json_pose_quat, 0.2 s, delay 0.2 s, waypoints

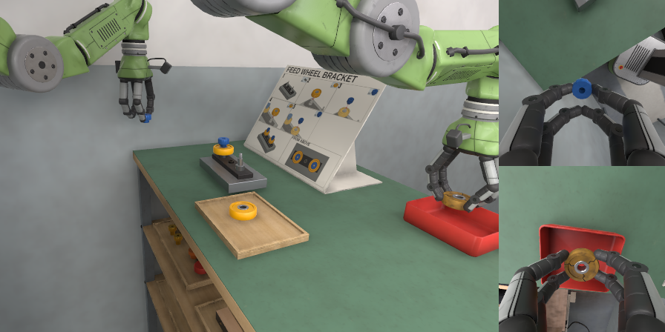R 552 -533 73, 0 0 -100, 47 88 0, 35, tips 19 -26 146, 18 25 146, -18 26 146, -18 -27 146. L 532 216 135, 0 0 -100, -94 -35 0, 22, tips 18 19 146, 18 -19 147, -18 -6 142, -18 6 142. Base. Camera -149 -426 323, 86 40 -33, 44 -90 5
{"right": {"position": [0.552, -0.533, 0.073], "rotation": [0.001, 0.240, 0.971, 0.001], "gripper": 0.035, "thumb": [0.019, -0.026, 0.146], "index": [0.018, 0.025, 0.146], "middle": [-0.018, 0.026, 0.146], "ring": [-0.018, -0.027, 0.146]}, "left": {"position": [0.532, 0.216, 0.135], "rotation": [0.001, 0.822, -0.569, 0.001], "gripper": 0.022, "thumb": [0.018, 0.019, 0.146], "index": [0.018, -0.019, 0.147], "middle": [-0.018, -0.006, 0.142], "ring": [-0.018, 0.006, 0.142]}, "base": [0.000, 0.000, 0.000]}

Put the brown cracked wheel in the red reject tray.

{"right": {"position": [0.557, -0.540, 0.061], "gripper": 0.019, "thumb": [0.019, -0.016, 0.143], "index": [0.019, 0.009, 0.142], "middle": [-0.017, 0.009, 0.141], "ring": [-0.017, -0.010, 0.141]}, "left": {"rotation": [0.001, 0.821, -0.571, 0.003], "gripper": 0.006, "thumb": [0.019, 0.001, 0.139], "index": [0.020, 0.005, 0.137], "middle": [-0.018, 0.003, 0.138], "ring": [-0.018, -0.004, 0.138]}, "base": [0.001, 0.000, 0.000]}
